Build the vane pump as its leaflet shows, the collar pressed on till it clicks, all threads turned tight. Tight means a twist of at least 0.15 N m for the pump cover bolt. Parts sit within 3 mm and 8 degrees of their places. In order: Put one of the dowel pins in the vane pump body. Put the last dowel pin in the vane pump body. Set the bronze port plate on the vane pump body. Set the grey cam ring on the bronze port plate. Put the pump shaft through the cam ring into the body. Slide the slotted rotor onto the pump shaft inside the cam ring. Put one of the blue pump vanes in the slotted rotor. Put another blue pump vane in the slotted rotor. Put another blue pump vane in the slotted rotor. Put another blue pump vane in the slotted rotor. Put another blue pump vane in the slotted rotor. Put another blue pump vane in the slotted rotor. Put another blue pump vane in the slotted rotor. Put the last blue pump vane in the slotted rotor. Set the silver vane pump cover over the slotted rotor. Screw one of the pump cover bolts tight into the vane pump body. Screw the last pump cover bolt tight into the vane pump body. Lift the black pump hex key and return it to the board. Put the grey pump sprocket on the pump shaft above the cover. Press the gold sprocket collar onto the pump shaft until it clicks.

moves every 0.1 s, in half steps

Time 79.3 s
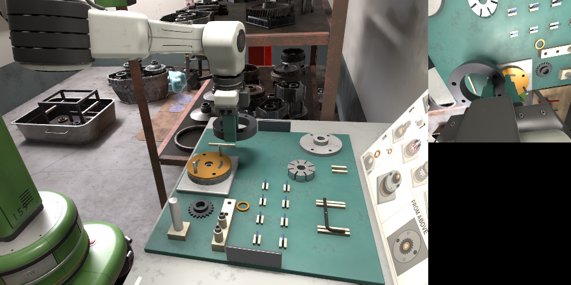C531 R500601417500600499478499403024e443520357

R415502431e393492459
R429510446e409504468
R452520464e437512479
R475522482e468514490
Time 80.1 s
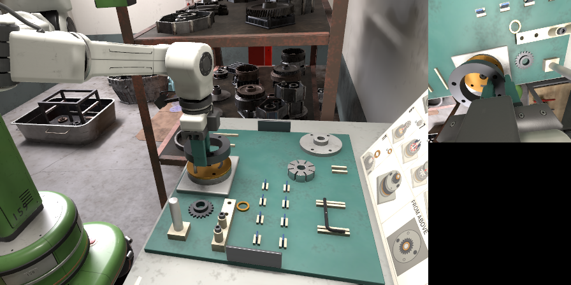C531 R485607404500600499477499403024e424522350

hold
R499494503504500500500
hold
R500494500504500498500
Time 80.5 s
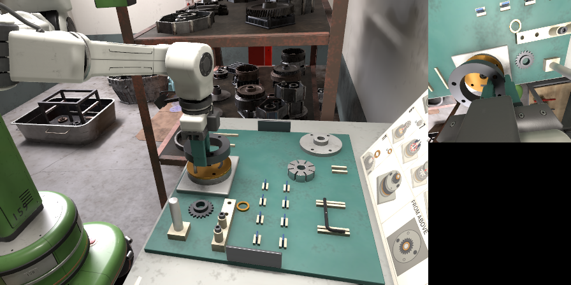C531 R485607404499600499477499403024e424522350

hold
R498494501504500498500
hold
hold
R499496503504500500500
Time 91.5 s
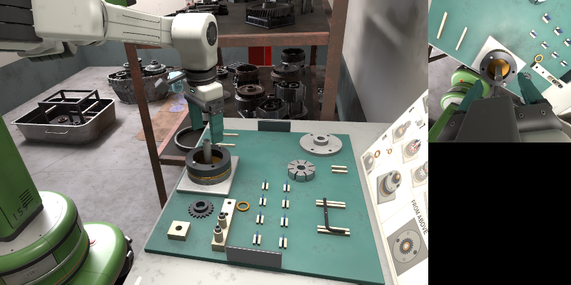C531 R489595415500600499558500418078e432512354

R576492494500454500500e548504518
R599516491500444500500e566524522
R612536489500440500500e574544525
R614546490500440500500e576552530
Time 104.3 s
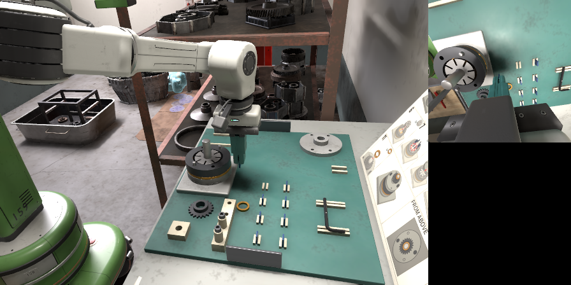C531 R503606403501600500597499477002e437521354

R398458528
R417488523
R447512514
R476524506
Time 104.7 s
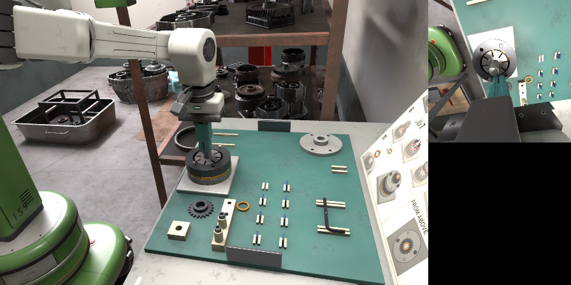C531 R486602408500600500597500477002e426517351

R495524503
R501520502
R500514500
hold
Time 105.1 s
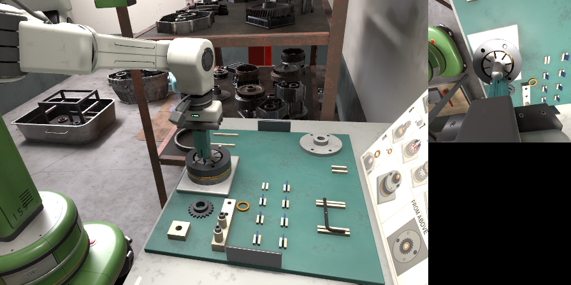C531 R485606408500600500597500477002e427520351

hold
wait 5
R500502500
hold
R500504500500498500500
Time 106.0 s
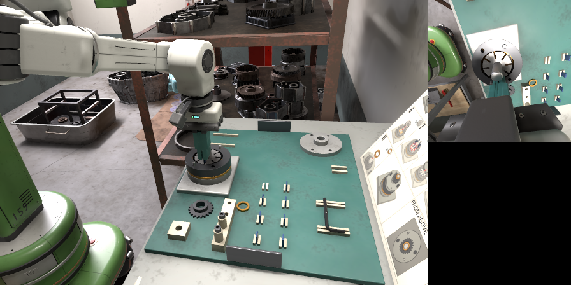C531 R485607408500600500597500477002e427521351

R500508500
R500512500
R500516500
R498516501
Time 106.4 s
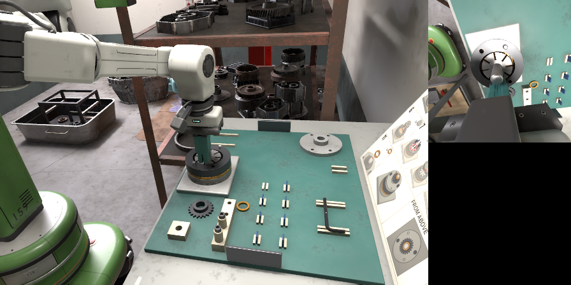C531 R485610408500600500598500478002e427523351

R498514501
R500508500
R500504500
hold
hold
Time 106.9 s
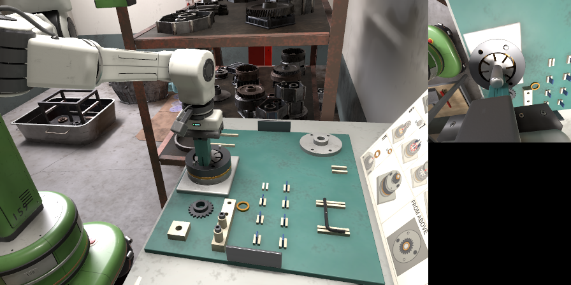C531 R485611408500600500598500478002e428524350

R500500500500500500510
R500500500500500500508
hold
hold
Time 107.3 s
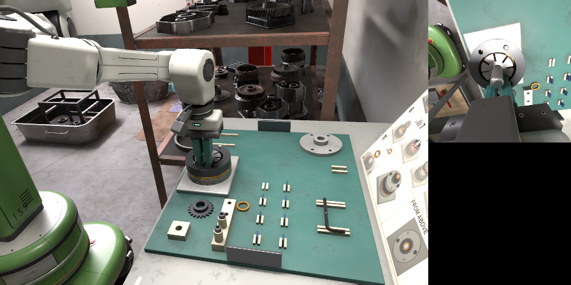C531 R485611408500600500598500478012e428524350

R500496500
R500482500
R503468496e498468505
R524466481e504466507
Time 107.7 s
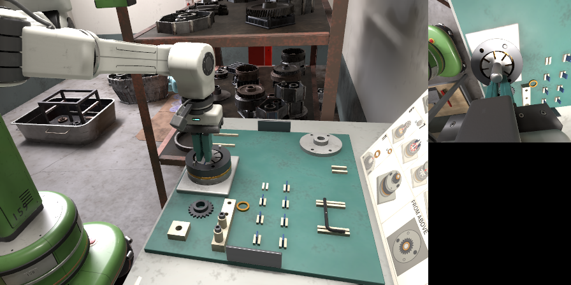C531 R486607407500600500598500478009e427521351

R551474464e513484507
R578498446e526508507
R596520432e539524509
R600536428500498500500e547534512
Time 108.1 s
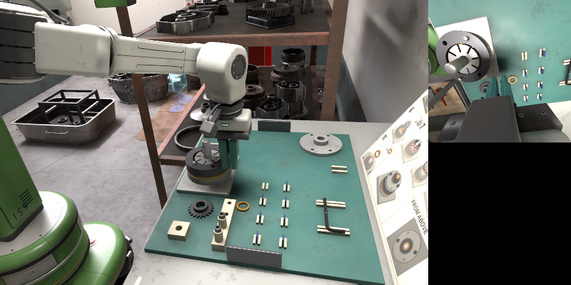C531 R503608396499600501598501478009e432521352

R595542431e550542514
R573546446e543540514
R549548464
R524540481
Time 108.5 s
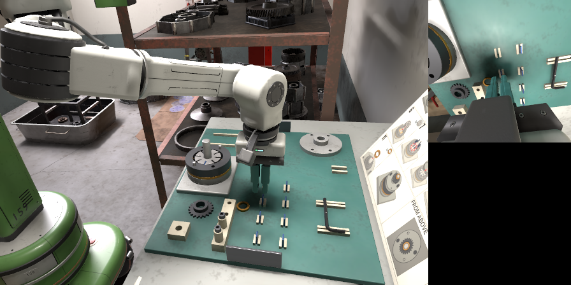C531 R517617386499600501598501479009e441530355

R508532494
R502522499
R500516500
R500508500
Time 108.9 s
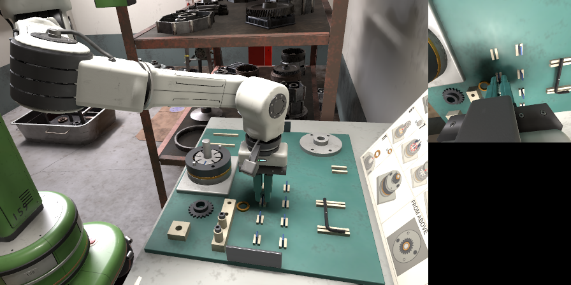C531 R518622386500600500598500479009e442533356

hold
R498500501
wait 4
R500498500500500500491
hold
hold
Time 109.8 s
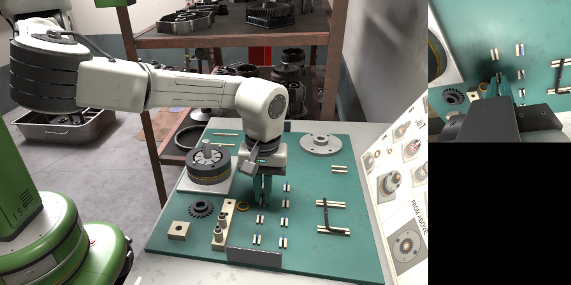C531 R517622386500600500598500479009e442534356

R500500500
hold
hold
R500496500
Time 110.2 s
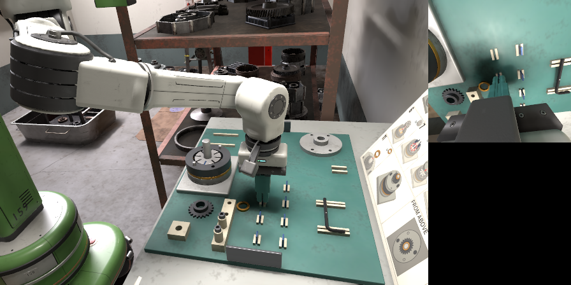C531 R518622386500600500598500479002e442534356

R500490500
R500480500
R500470500
R493460508500484500500e496466500
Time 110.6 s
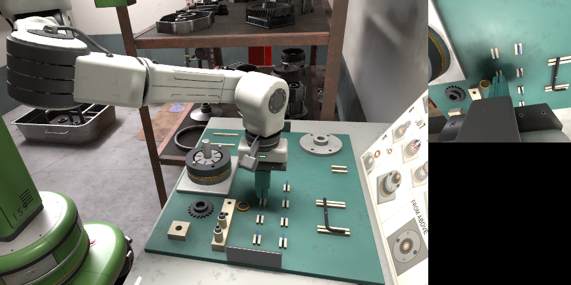C531 R518618386500600500598500479002e442532355

R481452524500458500500
R467450540500430500500
R452456556500408500500e482466496
R443462568500396500500e479466495
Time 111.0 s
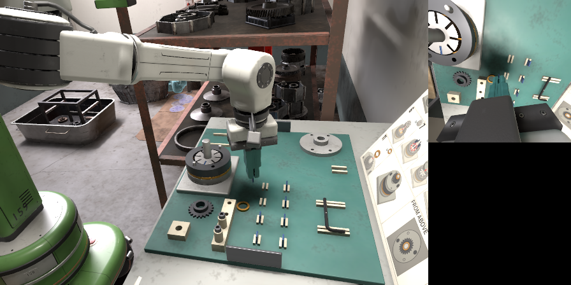C531 R511609393500600500597500524002e438524355

R438466575500392500500e486472498
R439474574501394502500e491476500
R445480567501398502500e497478504
R455494553501414502500
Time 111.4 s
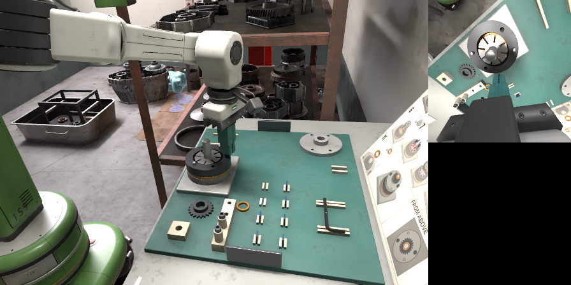C531 R498603408500600500553500585002e436518355

R469512536500436500500
R482522523500460500500
R494518510
R498508501
